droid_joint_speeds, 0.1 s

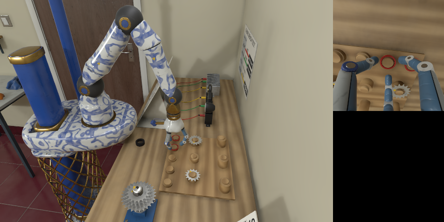R joints 13 33 2 127 -4 21 -65, 412 -68 867, 0 0 -100, 53 85 0, 52, tips 0 -34 147, 30 17 147, -30 17 147. Torso joints 585. Base. Camera 403 -838 1553, -2 84 -55, 100 0 -3

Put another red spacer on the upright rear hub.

[0.02, 0.11, -0.01, -0.01, -0.01, -0.10, -0.01, 0.63, 0.000, 0.000, 0.000, 0.000, 0.000, 0.000, 0.000, 0.000, 0.000, 0.000, 0.000, 0.000, 0.00]
